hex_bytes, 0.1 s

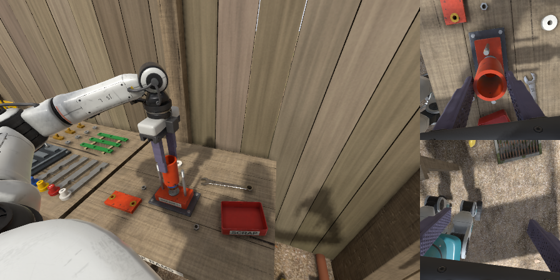R 354 181 -83, 0 100 0, 77 0 -64, 128. L -132 358 405, 0 100 0, 32 0 95, 52. Base. Camera 543, 0 56 83, 100 0 0

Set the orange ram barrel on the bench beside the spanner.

8008008008008008000007FD814725800800800ACD800800800
